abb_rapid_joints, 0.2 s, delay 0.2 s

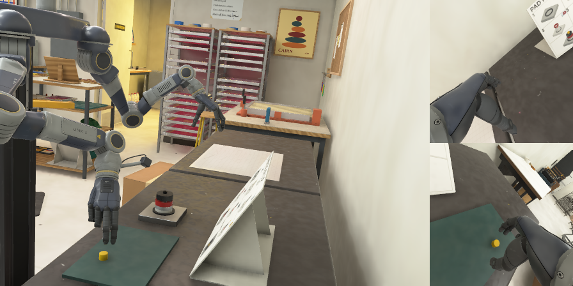R joints 49 64 -116 98 29 -92 127, 444 -263 815, 0 0 -100, 48 -88 0, 65, tips 15 7 124, 24 86 125, 6 87 125, -10 40 66, -21 39 59. L joints 67 45 -38 95 43 -93 -12, 482 436 1003, 0 0 -100, -100 0 0, 96, tips 15 12 123, 21 -106 124, 4 -106 125, -13 -107 122, -28 -104 102. Torso joints 612. Base. Camera 911 -1114 1286, -24 95 -21, 96 26 11
T_ROB_R: MoveAbsJ [48.9,64.4,-115.5,98.0,28.6,-92.2,126.5], vmax, fine, tool0;
T_ROB_R: g_MoveTo 64.5;
T_ROB_R: Set_thumb [14.7,7.1,123.9];
T_ROB_R: Set_index [24.0,86.2,125.1];
T_ROB_R: Set_middle [6.3,87.0,124.9];
T_ROB_R: Set_ring [-9.8,40.4,66.1];
T_ROB_R: Set_little [-21.5,38.7,59.1];
T_ROB_L: MoveAbsJ [67.0,45.4,-37.7,95.3,43.4,-92.7,-12.2], vmax, fine, tool0;
T_ROB_L: g_MoveTo 96.0;
T_ROB_L: Set_thumb [15.0,12.0,123.1];
T_ROB_L: Set_index [21.1,-105.7,124.2];
T_ROB_L: Set_middle [4.0,-106.2,125.3];
T_ROB_L: Set_ring [-12.5,-106.9,121.5];
T_ROB_L: Set_little [-28.1,-104.4,102.2];
Set_torso [612.2];
Set_base [0.0,0.0,0.0];

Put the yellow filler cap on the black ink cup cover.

T_ROB_R: MoveAbsJ [53.4,64.1,-120.5,95.8,25.0,-84.5,123.9], vmax, fine, tool0;
T_ROB_R: g_MoveTo 64.7;
T_ROB_R: Set_thumb [14.3,7.4,123.8];
T_ROB_R: Set_index [24.0,86.0,125.1];
T_ROB_R: Set_middle [6.4,87.5,124.9];
T_ROB_R: Set_ring [-9.8,40.2,65.7];
T_ROB_R: Set_little [-20.9,38.7,58.9];
Set_base [0.1,0.0,0.0];
